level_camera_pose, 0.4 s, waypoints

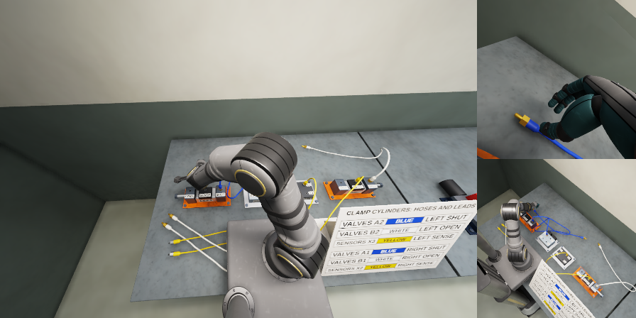R -177 628 380, -22 97 10, 6 -9 99, 24, tips 13 21 104, 20 58 105, 5 58 105. Base. Camera 1544, 0 81 59, 100 0 0
R456657345478597510506491599024t500500500i500500500m500500500 B500500500

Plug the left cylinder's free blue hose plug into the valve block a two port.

R452671346478597510504491600025t500499500
